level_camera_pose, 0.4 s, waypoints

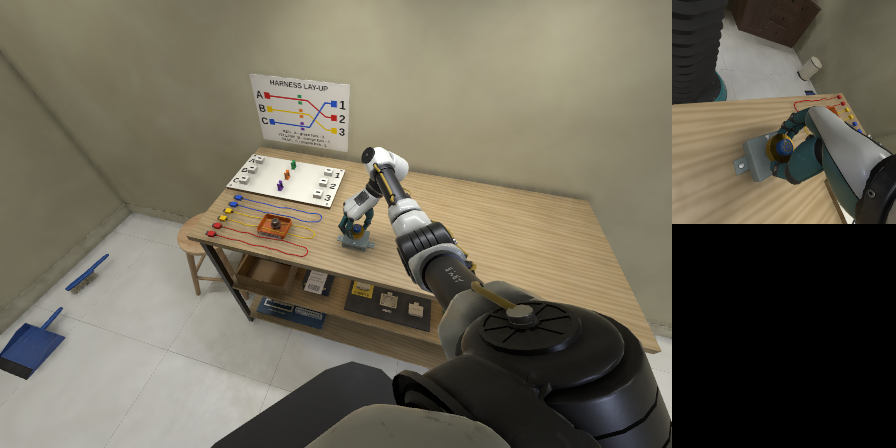R 67 650 545, 0 100 0, -90 0 -44, 41, tips 14 20 124, 24 75 125, 6 76 125, -10 40 64, -21 39 58. Base. Head -31 48. Camera 713, 0 75 66, 100 0 0
R517662386500600500410500456041t500500500i500500500m500500500r500500500l500500500 B500500500 E500500

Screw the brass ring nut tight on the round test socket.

R517662386500600500404500527025t504528492i498483496m500483495r500500496l501500497
